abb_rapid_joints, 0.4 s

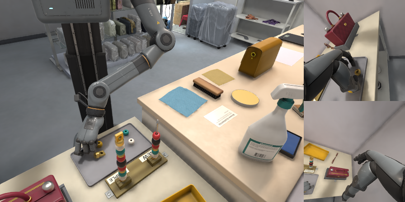R joints 77 64 -36 101 -109 98 -134, 549 -130 551, 0 0 -100, 100 0 0, 96, tips 17 -13 122, 29 106 123, 6 107 125, -18 107 121. L joints 27 33 -74 93 1 -47 65, 486 0 20, 1 -3 -100, -91 41 -2, 16, tips 17 -23 107, 26 -68 108, 6 -43 74, -13 -40 66. Torso joints 793. Base. Camera 977 97 606, -76 22 -61, 24 97 4
T_ROB_R: MoveAbsJ [77.1,64.0,-35.7,100.8,-109.1,98.2,-133.7], vmax, fine, tool0;
T_ROB_R: g_MoveTo 96.0;
T_ROB_R: Set_thumb [16.8,-12.7,121.9];
T_ROB_R: Set_index [29.1,106.0,123.5];
T_ROB_R: Set_middle [5.6,107.0,124.6];
T_ROB_R: Set_ring [-18.0,106.8,121.1];
T_ROB_L: MoveAbsJ [27.1,32.7,-74.2,93.3,0.7,-46.8,64.7], vmax, fine, tool0;
T_ROB_L: g_MoveTo 16.0;
T_ROB_L: Set_thumb [17.4,-23.4,107.4];
T_ROB_L: Set_index [25.9,-68.4,108.5];
T_ROB_L: Set_middle [5.6,-43.4,74.4];
T_ROB_L: Set_ring [-13.1,-40.2,66.3];
Set_torso [793.2];
Set_base [0.0,0.0,0.0];

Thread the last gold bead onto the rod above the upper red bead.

T_ROB_L: MoveAbsJ [27.1,31.5,-75.4,90.1,-1.5,-44.7,66.7], vmax, fine, tool0;
T_ROB_L: g_MoveTo 13.3;
T_ROB_L: Set_thumb [17.2,-26.4,107.1];
T_ROB_L: Set_index [25.9,-65.6,108.4];
T_ROB_L: Set_middle [5.6,-44.0,73.3];
T_ROB_L: Set_ring [-13.1,-40.2,65.3];
